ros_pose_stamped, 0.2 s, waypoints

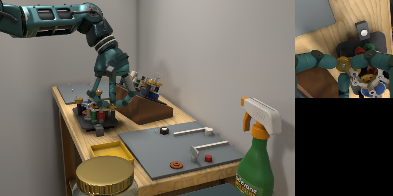R 370 148 66, -1 0 -100, -90 44 1, 25, tips 0 -21 136, 18 10 136, -18 10 136. Base. Camera 458 -701 379, 1 95 -32, 100 -1 1
pose: {position: {x: 0.3703, y: 0.1480, z: 0.0661}, orientation: {x: 0.528, y: -0.849, z: -0.003, w: 0.003}}
gripper: {position: 0.0251}
thumb: {thumb_x: 0.0000, thumb_y: -0.0210, thumb_z: 0.1356}
index: {index_x: 0.0178, index_y: 0.0103, index_z: 0.1363}
middle: {middle_x: -0.0181, middle_y: 0.0105, middle_z: 0.1361}
base: {forward: 0.0000, left: 0.0000, turn_left: 0.000}

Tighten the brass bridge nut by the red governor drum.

pose: {position: {x: 0.3704, y: 0.1483, z: 0.0660}, orientation: {x: 0.710, y: -0.704, z: -0.002, w: 0.000}}
gripper: {position: 0.0258}
thumb: {thumb_x: 0.0000, thumb_y: -0.0210, thumb_z: 0.1366}
index: {index_x: 0.0186, index_y: 0.0106, index_z: 0.1362}
middle: {middle_x: -0.0180, middle_y: 0.0100, middle_z: 0.1360}
base: {forward: 0.0001, left: 0.0000, turn_left: 0.000}
